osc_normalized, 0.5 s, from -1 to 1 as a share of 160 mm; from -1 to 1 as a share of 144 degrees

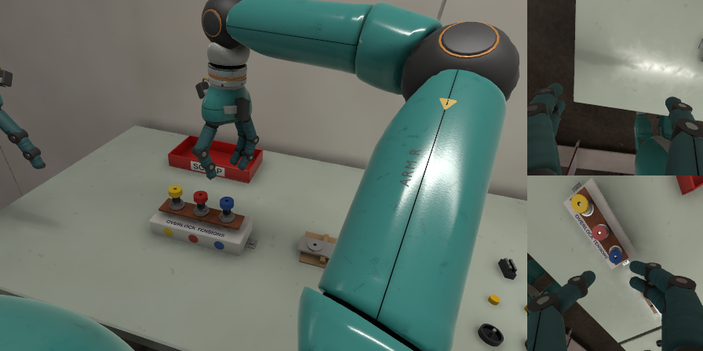R 495 -79 185, 0 1 -100, 80 -60 -1, 44, tips 0 -34 146, 12 26 147, -12 26 147. L 431 318 180, 0 0 -100, 0 -100 0, 126, tips 0 75 145, 12 -74 147, -12 -74 147. Base. Camera 23 -199 482, 83 9 -55, 15 -99 6

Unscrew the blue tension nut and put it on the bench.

[0.011, -0.002, -0.225, 0.000, 0.002, -0.202, 0.60, 0.000, 0.055, -0.016, 0.000, -0.041, -0.013, 0.000, -0.041, -0.013, 0.000, 0.000, 0.000, 0.000, 0.000, 0.000, -1.00, 0.000, 0.000, 0.000, 0.000, 0.000, 0.000, 0.000, 0.000, 0.000, 0.000, 0.000, 0.000]
